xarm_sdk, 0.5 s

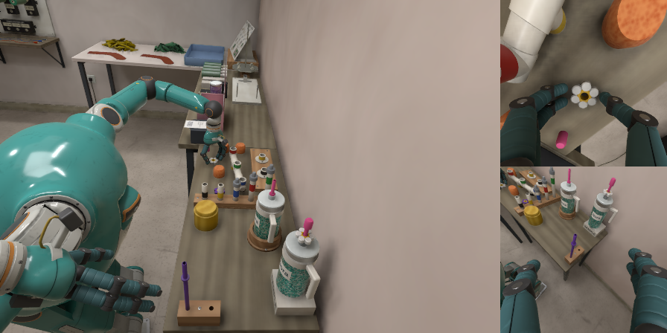R 202 -361 305, 70 26 -67, 53 -81 25, 126, tips 0 -75 146, 12 74 147, -12 74 147. L 461 371 17, 1 -1 -100, -88 -48 -1, 46, tips 0 32 146, 12 -31 147, -12 -31 147. Base. Camera 293 -660 718, 26 78 -57, 96 -25 9
right.set_servo_cartesian([202.1, -360.8, 304.8, 159.8, -44.7, 47.7])
right.set_gripper_position(850)
right.move_thumb(0.0, -74.9, 145.6)
right.move_index(11.5, 73.6, 146.7)
right.move_middle(-11.5, 73.6, 146.7)
left.set_servo_cartesian([460.7, 371.1, 17.0, -179.7, -0.8, -61.6])
left.set_gripper_position(311)
left.move_thumb(0.0, 32.0, 146.0)
left.move_index(11.5, -31.0, 146.7)
left.move_middle(-11.5, -31.5, 146.9)
base.move(0.0, 0.0, 0.0)

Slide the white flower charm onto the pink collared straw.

right.set_servo_cartesian([202.3, -360.7, 304.8, 159.8, -44.7, 47.7])
left.set_servo_cartesian([460.5, 371.2, 14.9, -179.9, -0.8, -61.6])
left.set_gripper_position(138)
left.move_thumb(0.0, 22.3, 146.1)
left.move_index(11.5, -21.8, 146.7)
left.move_middle(-11.5, -22.4, 146.9)
base.move(0.0, 0.1, 0.0)
